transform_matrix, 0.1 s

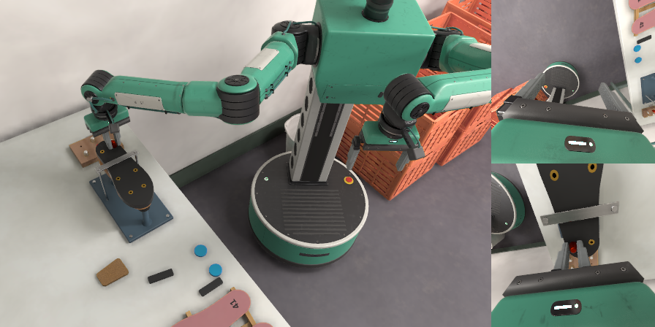R 331 -769 177, 0 1 -100, 59 -80 0, 16. L 570 -97 386, 0 0 -100, 0 -100 0, 110. Base. Camera 1189 -476 1125, -64 8 -77, 3 100 7
right matrix: 0.805 0.594 0.005 0.331 0.594 -0.805 0.006 -0.769 0.007 -0.002 -1.000 0.177; gripper: 0.016
left matrix: 1.000 0.001 -0.003 0.570 0.001 -1.000 0.002 -0.097 -0.003 -0.002 -1.000 0.386; gripper: 0.110
base: 0.000 0.000 0.000

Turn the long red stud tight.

right matrix: 0.988 0.155 0.000 0.330 0.155 -0.988 -0.001 -0.771 0.000 0.001 -1.000 0.177; gripper: 0.009
left matrix: 1.000 0.001 -0.003 0.570 0.001 -1.000 0.003 -0.097 -0.003 -0.003 -1.000 0.386
